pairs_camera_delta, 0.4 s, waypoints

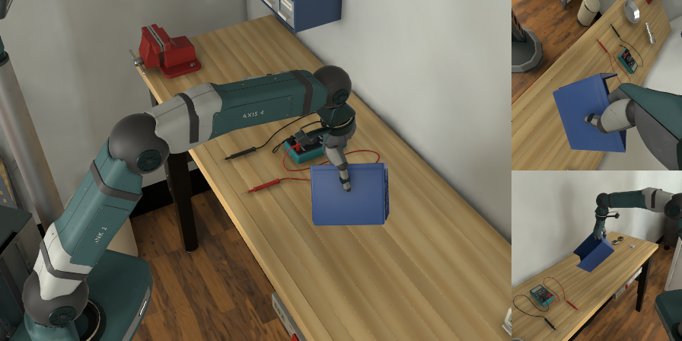R 192 26 1284, 42 89 17, -13 -13 98, 0, tips 26 46 123, 21 56 126, 4 53 122. Camera 1196, -5 -73 -68

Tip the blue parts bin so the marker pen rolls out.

position x=+3 y=-33 z=+29 rotation rx=-6.6 ry=-19.1 rz=-19.6 thumb thumb_x=+1 thumb_y=+30 thumb_z=-18 index index_x=-1 index_y=-30 index_z=-17 middle middle_x=+0 middle_y=-7 middle_z=-4
